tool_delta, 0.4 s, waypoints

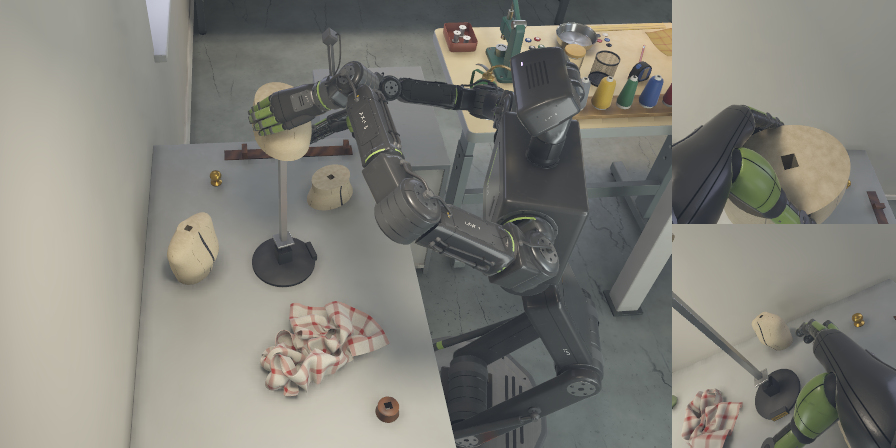R 58 1275 1389, -12 40 -91, -99 5 15, 96, tips 15 -36 106, 21 130 107, 3 130 108, -13 130 105, -31 125 84. L -74 995 1205, -27 76 59, 92 2 40, 96, tips 16 19 120, 21 -104 125, 4 -104 126, -13 -104 122, -28 -100 104. Base. Camera 1509, 3 75 67, 100 -4 0

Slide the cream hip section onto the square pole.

R501499500500500500500t500500500i500500501m500500500r500500499l500500500 L492501506498501501497t500483504i499520504m501505500r501506501l500500500 B500500500
